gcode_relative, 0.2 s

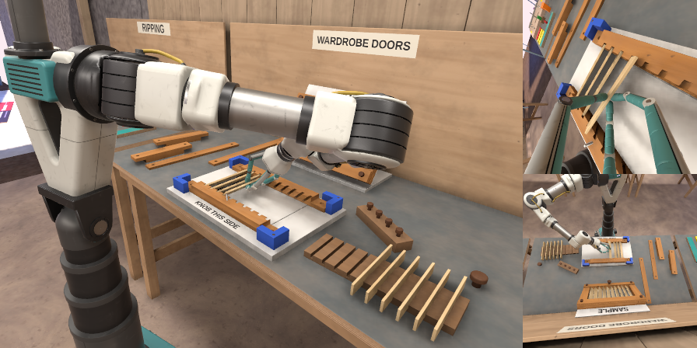R 463 -151 59, 17 68 -72, -15 -70 -70, 6, tips 0 -11 200, 7 4 200, -8 4 200. Base. Camera -351 -692 549, 77 47 -42, 53 -85 0

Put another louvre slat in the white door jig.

G91 G1 X1.9 Y6.5 Z-7.5 A0.0 B0.0 C0.0 S0.0
